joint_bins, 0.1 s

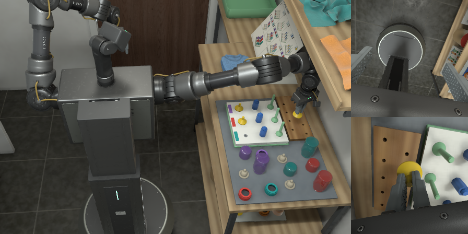R joints 29 122 -72 69 -63 39 30, 69 -834 167, 0 0 -100, -37 93 0, 10. L joints 152 -4 -123 110 -31 46 -149, 387 -10 286, 0 0 -100, 0 -100 0, 110. Torso joints 673. Base. Camera -1014 -149 1458, 64 -7 -76, -9 -100 2

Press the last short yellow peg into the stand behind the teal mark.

139 137 128 149 126 119 137 1 128 128 128 128 128 128 128 255 128 128 128 128
